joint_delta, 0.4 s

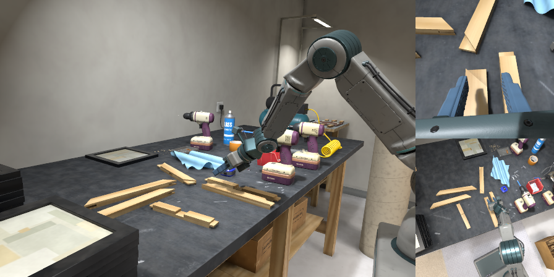R joints -10 38 -30 112 -46 -26 -130, 688 -134 75, 77 -7 -63, -9 -100 1, 42. Torso joints 555. Base. Camera 201 787 402, 50 -84 -20, -86 -52 3

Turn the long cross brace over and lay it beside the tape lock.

R566513520455427502550500
